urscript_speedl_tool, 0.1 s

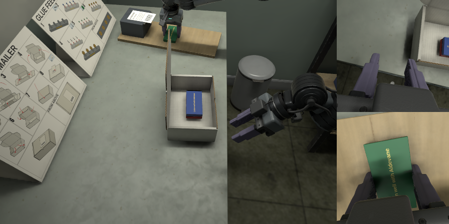R 14 762 1085, 3 99 15, 97 0 -23, 56. L 188 623 436, -64 76 2, 4 1 100, 42. Base. Camera 791, 0 78 63, 100 0 0

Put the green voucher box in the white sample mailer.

speedl(in_tool([0.043, 0.007, -0.246, 0.00, 0.00, 0.00]), a=5) # right
rq_move(107) # right
speedl(in_tool([0.000, 0.000, 0.000, 0.00, 0.00, 0.00]), a=5) # left
rq_move(141) # left
set_base([0.000, 0.000, 0.00])
